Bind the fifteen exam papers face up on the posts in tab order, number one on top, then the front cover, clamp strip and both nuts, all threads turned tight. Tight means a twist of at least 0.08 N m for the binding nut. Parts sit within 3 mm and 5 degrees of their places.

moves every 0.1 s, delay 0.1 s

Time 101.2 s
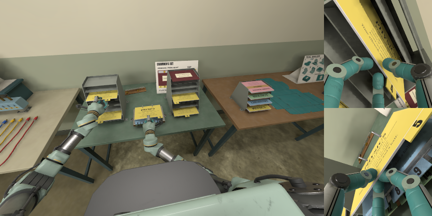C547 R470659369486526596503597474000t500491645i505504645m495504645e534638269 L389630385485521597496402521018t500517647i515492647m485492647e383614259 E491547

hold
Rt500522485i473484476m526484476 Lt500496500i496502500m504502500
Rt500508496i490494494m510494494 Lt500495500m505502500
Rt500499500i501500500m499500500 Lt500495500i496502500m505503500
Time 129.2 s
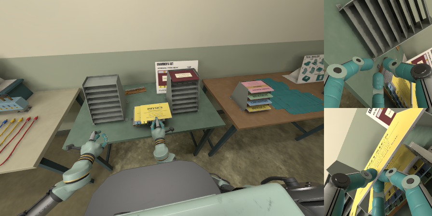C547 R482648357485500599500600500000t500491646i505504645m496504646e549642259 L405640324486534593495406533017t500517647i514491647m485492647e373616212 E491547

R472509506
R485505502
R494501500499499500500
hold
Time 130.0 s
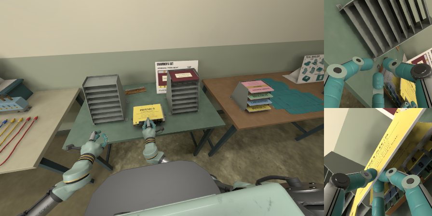C547 R470652359484504599500600496000t500491646i505504645m496504646e538641263 L405640324486534593495406533017t500517647i514491647m485492647e373616212 E491547

R502499500
R503499500 L502498499
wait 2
R502498499
hold
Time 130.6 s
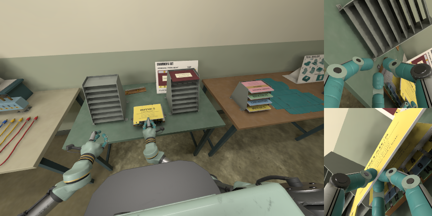C547 R471652360484504599500600496000t500491646i505504645m496504646e538641263 L405640324486534593495406533017t500517647i514491647m485492647e373616212 E491547

hold
R500499503
R500500508499501500500
R498501517
R497502522497500500500
R497503523
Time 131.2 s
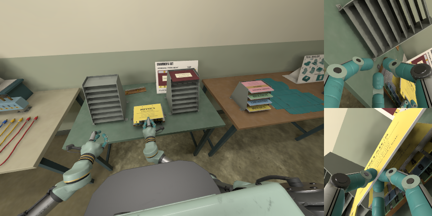C547 R471653362485504599500600496000t500491646i505504645m496504646e537640265 L405640324486534593495406533017t500517647i514491647m485492647e373616212 E491547

R498504518497500500500
R499504512497500500500
R500503506497500500500
R501501502497500500500
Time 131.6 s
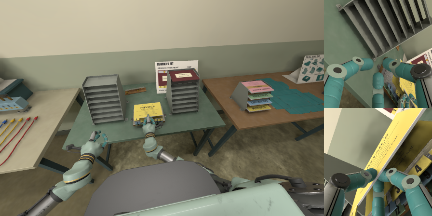C547 R470655368485507599500600493000t500491646i505504645m496504646e535638269 L405640324486534593495406533017t500517647i514491647m485492647e373616212 E491547

R501500500497500500500
hold
hold
hold
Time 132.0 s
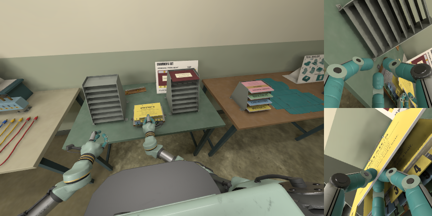C547 R469655369485511598501599489000t500491646i505504645m496504646e535638270 L405640324486534593495406533017t500517647i514491647m485492647e373616212 E491547

hold
R501498499498500500500
R501498499495500499500
R502498500490500498500
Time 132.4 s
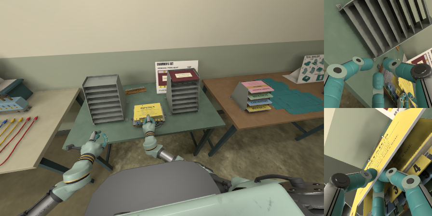C547 R470656369485512598501599488000t500491646i505504645m496504646e535638270 L405640324486534593495406533017t500517647i514491647m485492647e373616212 E491547

R501498500486500498500
R501498500486500498500
R500498499488500498500t500523485i473484476m528483475
Rt500508496i490494494m511494494
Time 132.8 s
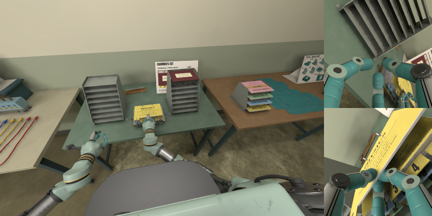C547 R470656369486525596503597475000t500491646i505504645m496504646e534638270 L405640324486534593495406533017t500517647i514491647m485492647e373616212 E491547

R501499499496500499500t500499500i501500500m499500500
R501499499t500498500i501501500m498501500
Rt500498499i501501499
hold
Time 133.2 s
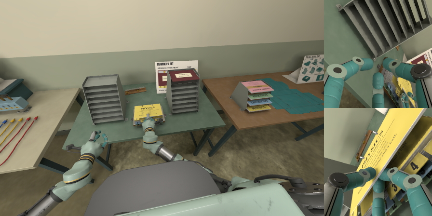C547 R470656369486530594504595470004t500488646i507505646m493505647e533638270 L405640324486534593495406533017t500517647i514491647m485492647e373616212 E491547

hold
R502498495i500499500
R503498490t500496500i505502500m495502499
R505497480t500495501m492504500
R507495473t500496501i506503501m491504500
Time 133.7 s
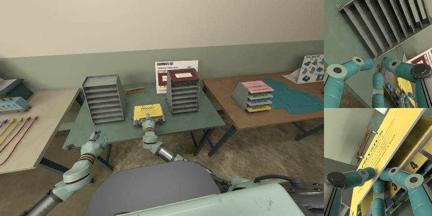C547 R470656368486531594504595470007t500486645i509506646m493506646e534638269 L405640324486534593495406533017t500517647i514491647m485492647e373616212 E491547

R512490473t500500501m495502501
R517483481
R525474499501500500500t500501500
R532467515502500500500
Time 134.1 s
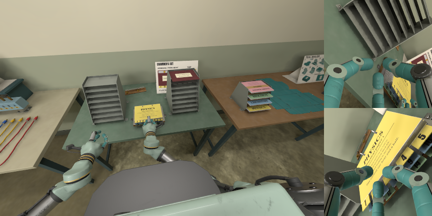C547 R472654361486531594504595470018t500483647i514509646m485509647e537641263 L405640324486534593495406533017t500517647i514491647m485492647e373616212 E491547

R538462528503500500500
R540460534503500501500
R541459537503500501500
R541458537503500501500
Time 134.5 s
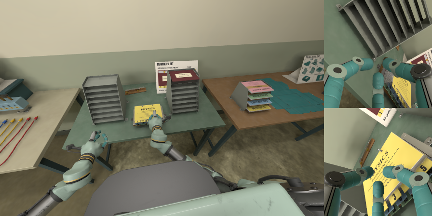C547 R483643367486529595504596472018t500484646i514509647m485509647e545640268 L405640324486534593495406533017t500517647i514491647m485492647e373616212 E491547

R541457537503500500500 L501499499
R541457537503500500500
R541457538503500500500
R541458538503500500500
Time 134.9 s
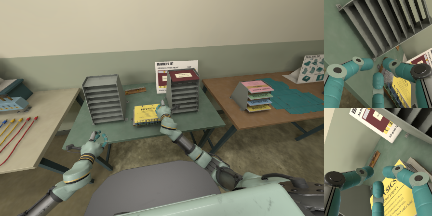C547 R495630379486526596503597475018t500484646i514509647m485509647e554635278 L405640324486534593495406533017t500517647i514491647m485492647e373616212 E491547

R541458537503500500500
R542459537503500500500
R545465536
R549472534502500501500
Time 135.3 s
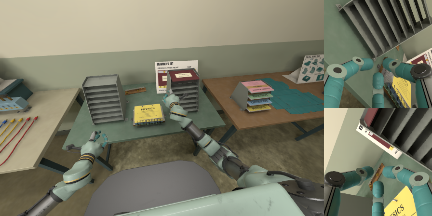C547 R508618391486523596504597478018t500484646i514509647m485509647e564628288 L405640324486534593495406533017t500517647i514491647m485492647e373616212 E491547

R554483532
R558492530
R559499527e538478505
R557502525
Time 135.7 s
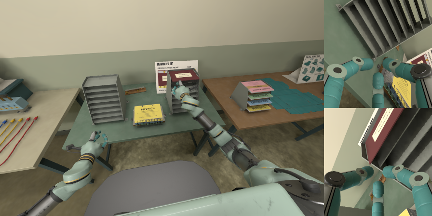C547 R524611401485521597503598479018t500484646i514509647m485509647e576620293 L405640324486534593495406533017t500517647i514491647m485492647e373616212 E491547

R546503519
R534501514
R520500507
hold
